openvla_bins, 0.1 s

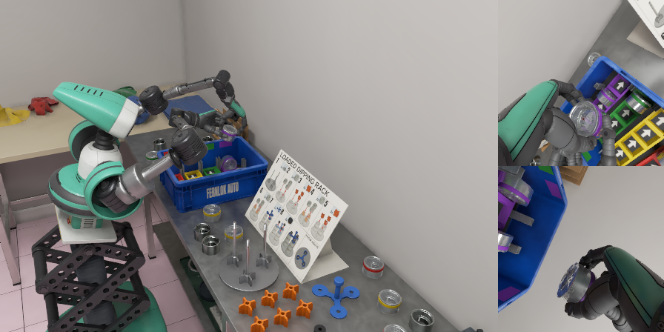R -86 -139 1881, 90 43 -3, 25 -45 86, 60, tips 15 8 125, 24 83 125, 6 84 125, -10 41 64, -21 39 58. L -76 -148 1871, -37 76 53, -90 -16 -40, 60, tips 15 -9 124, 24 -83 125, 6 -84 126, -10 -42 56, -22 -42 51. Base. Camera 1059, 1 -87 -49

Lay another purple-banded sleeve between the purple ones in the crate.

128 128 128 128 128 128 121 128 129 128 128 127 128 128 127 128 128 128 127 128 128 128 128 128 128 128 128 128 123 128 134 128 128 124 128 128 124 128 128 128 128 128 128 128 128 128 128
